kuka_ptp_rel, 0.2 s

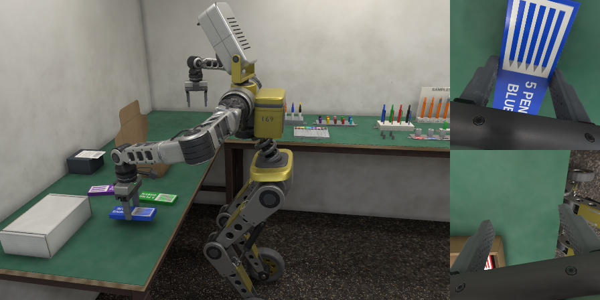R joints 121 73 -103 125 -73 99 -53, 330 -289 983, 0 0 -100, -97 -26 0, 74. L joints 100 88 -115 107 -94 76 24, 349 443 806, 0 0 -100, -7 100 0, 57. Torso joints 337. Base. Camera -189 1341 1432, 21 -90 -38, -98 -22 -3

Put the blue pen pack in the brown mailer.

R: PTP_REL {A1 -0.04, A2 -0.15, A3 -0.02, A4 -0.11, A5 0.00, A6 -0.03, A7 0.02}
L: PTP_REL {A1 3.49, A2 0.43, A3 5.60, A4 2.35, A5 2.55, A6 8.59, A7 -0.87}
L: GRIP(54.2)
